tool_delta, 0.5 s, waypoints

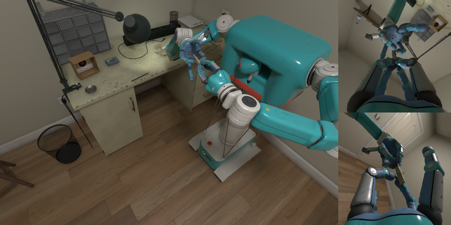R 99 388 563, 16 -4 -99, -98 -10 -15, 6, tips 0 -9 111, 76 0 121, 0 10 111, -76 0 122. L 118 376 521, -44 -4 90, -15 99 -3, 4, tips 0 9 123, 5 0 123, 0 -8 123, -6 0 123. Camera 1540, 0 77 64, 100 -1 0

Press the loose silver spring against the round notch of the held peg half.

R501499509493500499494t500510492i500500500m500486489r500500500 L500500500500500500496t502481488i483500489m505525482r510503495
